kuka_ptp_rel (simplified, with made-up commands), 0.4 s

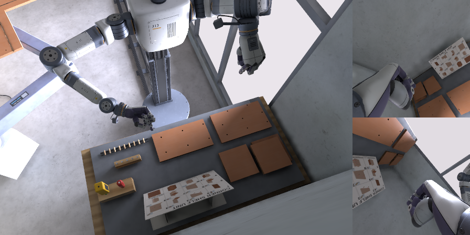R joints 98 72 -115 112 25 17 -47, 595 -213 414, 95 32 4, -29 91 -28, 0, tips 21 44 81, 17 48 124, 6 43 74, -10 40 66, -22 39 59. L joints 124 28 -80 70 85 -97 42, 605 155 700, 0 0 -100, -100 0 0, 0, tips 21 -44 81, 17 -48 125, 6 -44 74, -10 -40 66, -22 -39 60. Torso joints 894. Base. Camera 1028 -238 1412, -41 14 -90, 32 95 0

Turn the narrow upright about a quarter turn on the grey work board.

R: PTP_REL {A1 -16.04, A2 -7.53, A3 16.78, A4 -6.96, A5 16.09, A6 -15.32, A7 17.01}
L: PTP_REL {A1 -0.10, A2 0.04, A3 0.17, A4 0.09, A5 -0.12, A6 -0.08, A7 0.03}
